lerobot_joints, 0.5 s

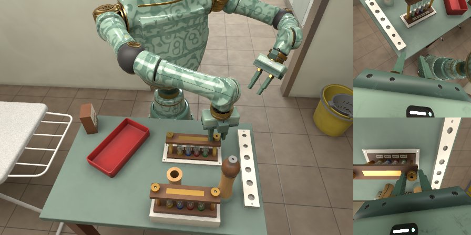R joints 100 5 -106 54 -106 98 -145, 574 -50 137, 0 -1 -100, 29 96 0, 33. L joints 59 57 -50 111 -108 83 -54, 461 182 173, 16 -62 -77, -97 -26 0, 33. Torso joints 402. Base. Camera 984 -366 808, -61 25 -75, 41 91 -3
{"right_j1.pos": 100.1, "right_j2.pos": 4.9, "right_j3.pos": -105.7, "right_j4.pos": 54.4, "right_j5.pos": -106.4, "right_j6.pos": 97.6, "right_j7.pos": -145.0, "right_grip.pos": 30, "left_j1.pos": 59.1, "left_j2.pos": 57.3, "left_j3.pos": -49.9, "left_j4.pos": 111.4, "left_j5.pos": -108.4, "left_j6.pos": 83.0, "left_j7.pos": -54.0, "left_grip.pos": 30, "t1.pos": 402.4, "forward.pos": 0.0, "left.pos": 0.0, "turn_left.pos": 0.0}

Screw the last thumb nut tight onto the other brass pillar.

{"right_j1.pos": 99.0, "right_j2.pos": 5.5, "right_j3.pos": -102.8, "right_j4.pos": 54.9, "right_j5.pos": -109.8, "right_j6.pos": 99.6, "right_j7.pos": -128.0, "right_grip.pos": 18, "left_j1.pos": 59.1, "left_j2.pos": 57.3, "left_j3.pos": -49.9, "left_j4.pos": 111.5, "left_j5.pos": -108.3, "left_j6.pos": 83.0, "left_j7.pos": -54.0, "left_grip.pos": 30, "t1.pos": 401.8, "forward.pos": 0.0, "left.pos": -0.1, "turn_left.pos": 0.0}
